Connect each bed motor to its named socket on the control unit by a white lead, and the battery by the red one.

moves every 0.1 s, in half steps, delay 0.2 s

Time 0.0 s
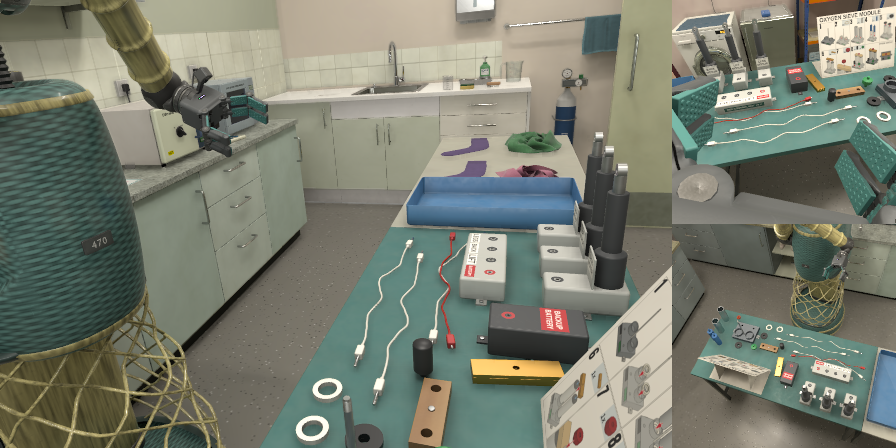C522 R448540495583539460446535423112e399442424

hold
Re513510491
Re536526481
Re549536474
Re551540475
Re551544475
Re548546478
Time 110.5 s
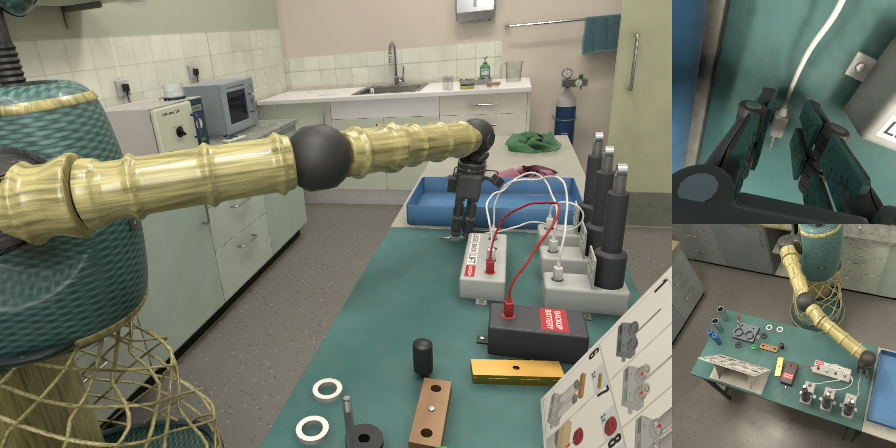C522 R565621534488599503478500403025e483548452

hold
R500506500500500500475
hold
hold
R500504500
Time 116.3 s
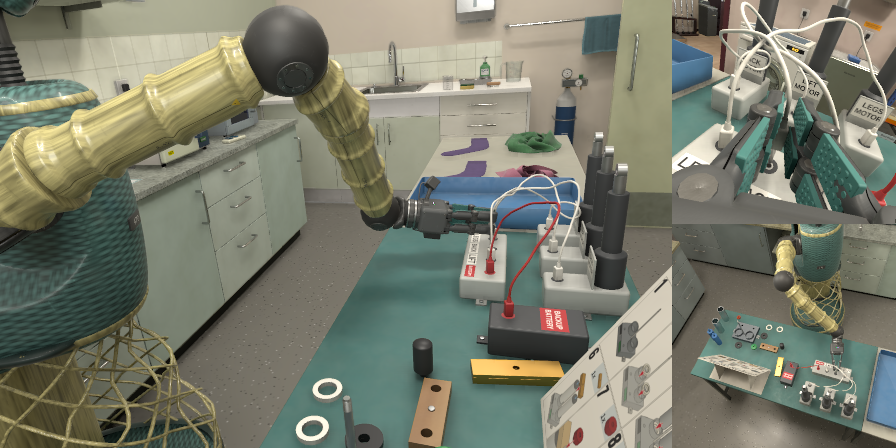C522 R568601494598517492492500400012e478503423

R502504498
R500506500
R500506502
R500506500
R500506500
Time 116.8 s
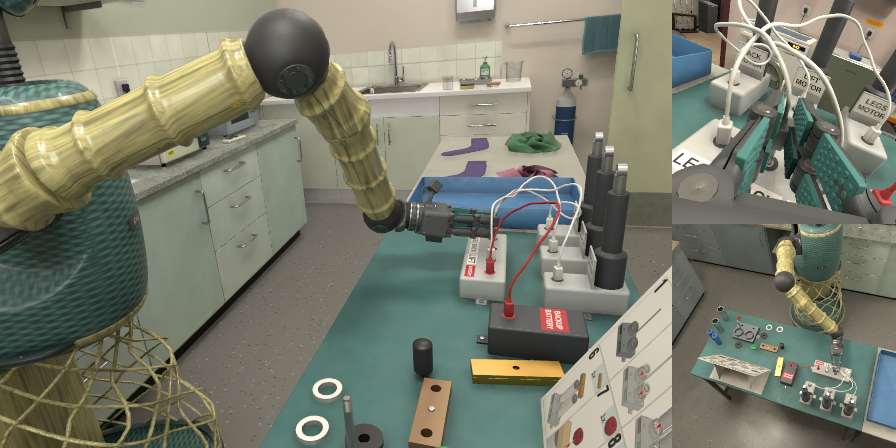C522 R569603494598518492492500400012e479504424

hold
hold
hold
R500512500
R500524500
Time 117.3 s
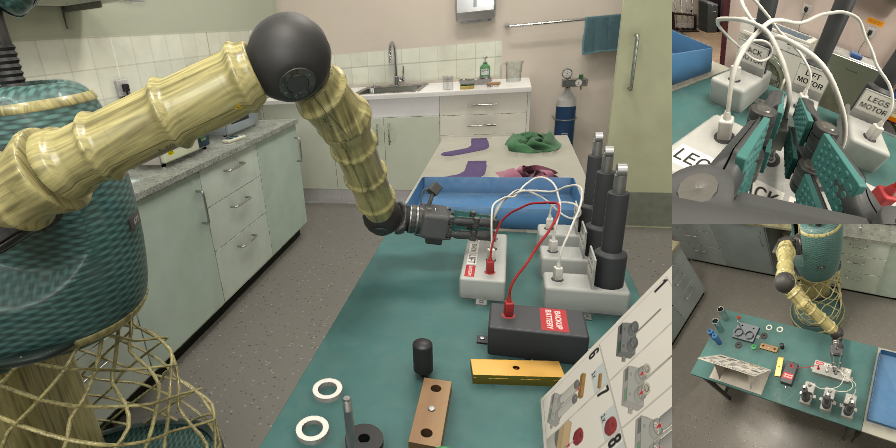C522 R569604494598518492492499400012e479505424

R500532500500500502500
R502534500
R502540500
R504546500499500508500
R504538500
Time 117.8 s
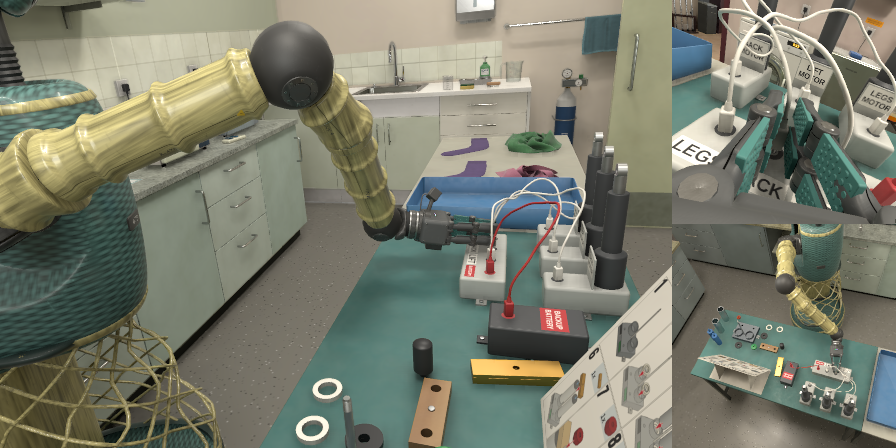C522 R568608494598517492492500400012e480508425

hold
hold
R504524500e500500502
R502510500499498506500e496490500
R502502500
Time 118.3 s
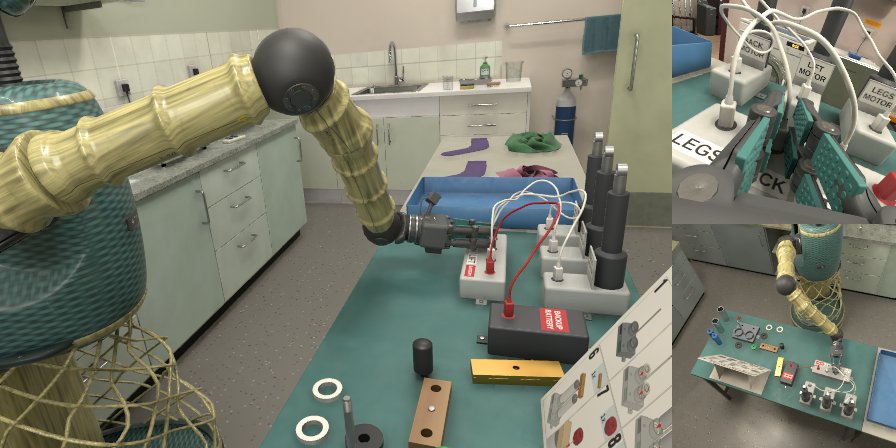C522 R568609494598516492492500400012e481510425

R502496500
hold
hold
R502496500500500502512
R500498500500500500500
hold
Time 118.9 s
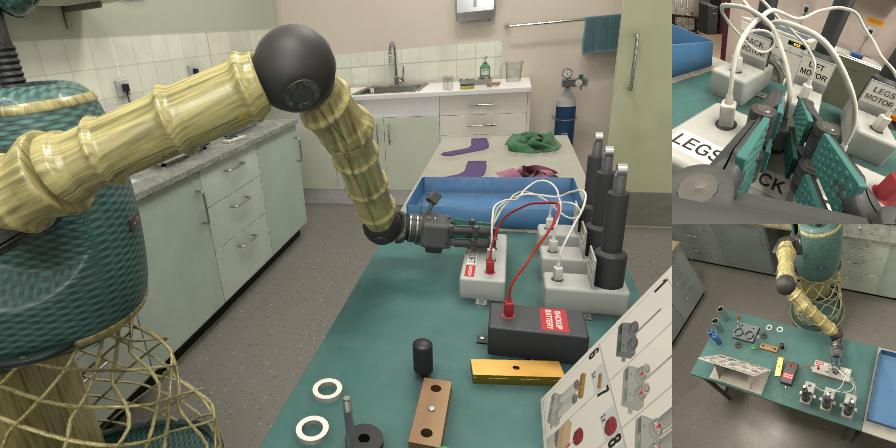C522 R568609494598517492492500400013e480509425

hold
hold
hold
hold
R478496502
R455492504500500502503
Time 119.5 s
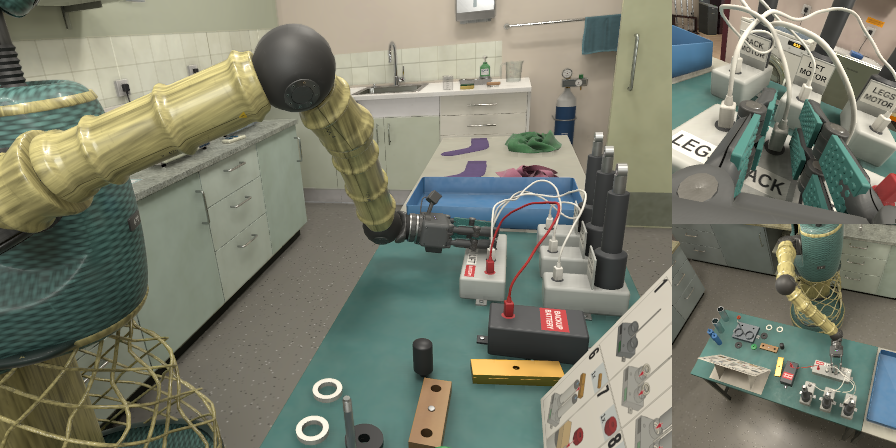C522 R568609494598517492492500400025e480509425

R437484506501500514500
R431478508502500524515e478440478
R431470506503500530500
R435468508503502534515
R443466507503502536500
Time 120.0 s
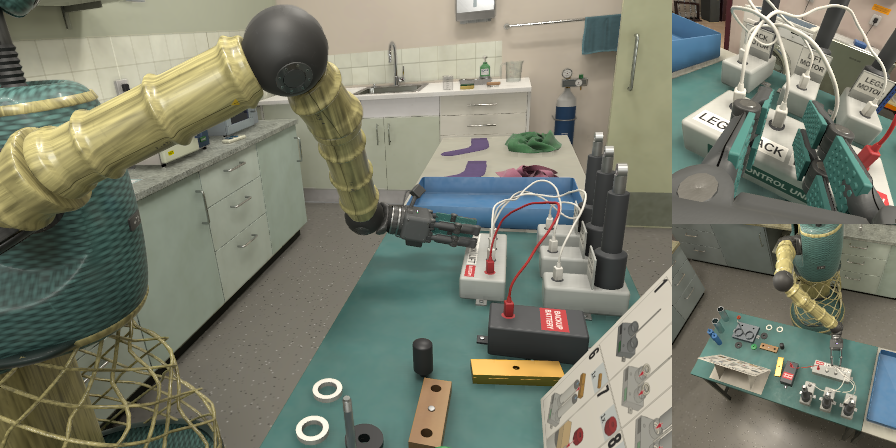C522 R556606495596526493493500400040e477501422

R447464505503500536507
R453464504503500534500
R461464504503500534500
R471466505503500532500
R480468504504500526500
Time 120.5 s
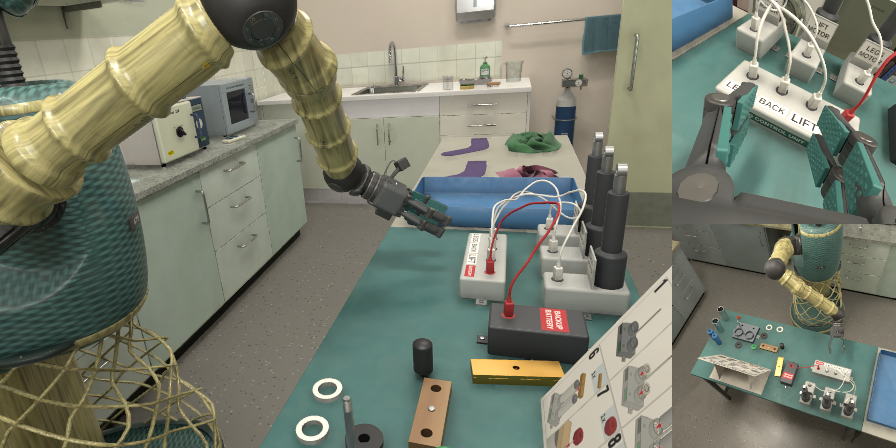C522 R541597496583555493492500400060e470486412

R486470503502500516500e481474488
R492474501501500510500
R496484502
hold
hold
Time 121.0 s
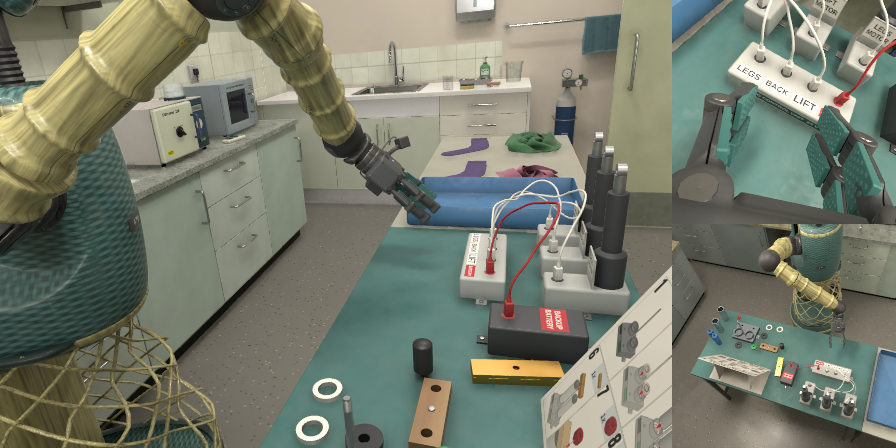C522 R535588497571570494492500400060e464477407

hold
hold
hold
hold
hold
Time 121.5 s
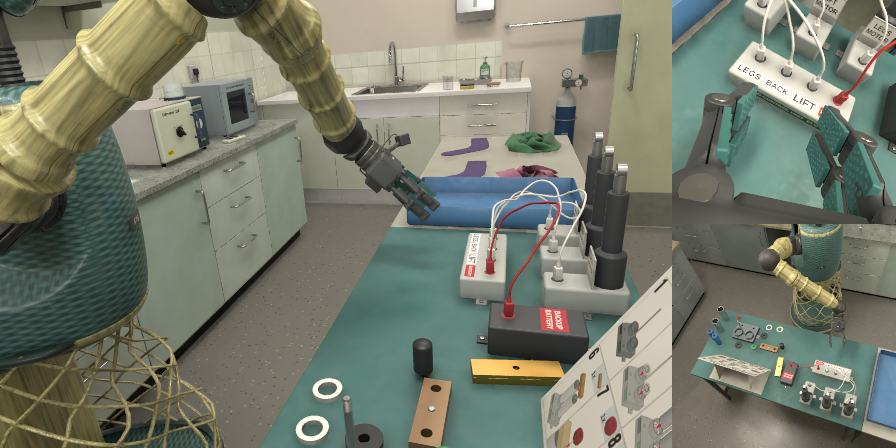C522 R535588497570571494492500400060e464477406

hold
hold
hold
hold
hold
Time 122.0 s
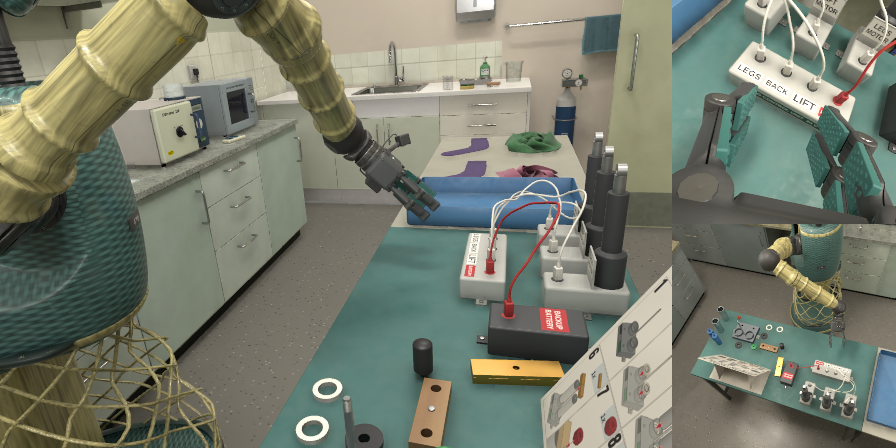C522 R535588497570571494492500400060e464477406

done
